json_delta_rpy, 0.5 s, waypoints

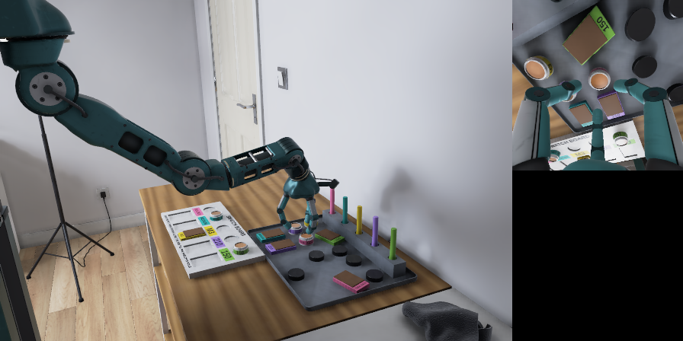R 654 85 63, -1 0 -100, -80 -60 0, 58, tips 0 -37 152, 32 19 152, -32 19 153. Base. Camera 170 -941 618, 31 89 -32, 94 -34 -6

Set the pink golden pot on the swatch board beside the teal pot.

{"arm": {"position": {"x": 7.0, "y": -9.7, "z": -9.0}, "rotation": {"roll": -0.1, "pitch": -0.4, "yaw": -0.8}, "thumb": {"thumb_x": 0.0, "thumb_y": 0.1, "thumb_z": -0.1}, "index": {"index_x": -0.7, "index_y": -0.5, "index_z": 0.0}, "middle": {"middle_x": -0.4, "middle_y": -0.4, "middle_z": -0.1}}}
